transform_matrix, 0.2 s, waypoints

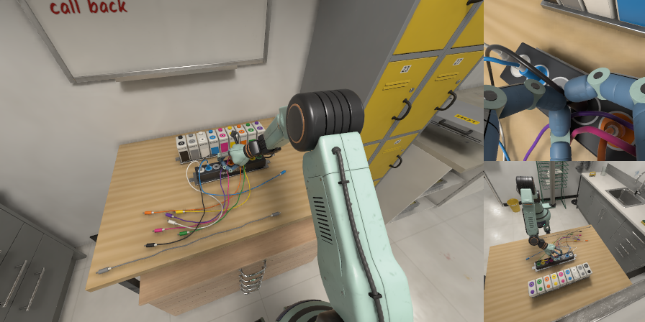R 627 87 78, 46 66 -59, 11 -70 -70, 5, tips 0 -7 133, 15 0 132, -9 1 131. Base. Camera 44 185 647, 68 -23 -70, -32 -95 0
matrix: 0.880 0.107 0.462 0.627 -0.262 -0.702 0.662 0.087 0.395 -0.704 -0.590 0.078; gripper: 0.005; thumb: 0.000 -0.007 0.133; index: 0.015 0.000 0.132; middle: -0.009 0.001 0.131
base: 0.000 0.000 0.000

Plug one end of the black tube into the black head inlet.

matrix: 0.886 0.089 0.454 0.628 -0.265 -0.708 0.655 0.083 0.380 -0.701 -0.604 0.065; gripper: 0.014; thumb: 0.000 0.016 0.115; index: -0.012 -0.007 0.109; middle: 0.013 -0.008 0.110
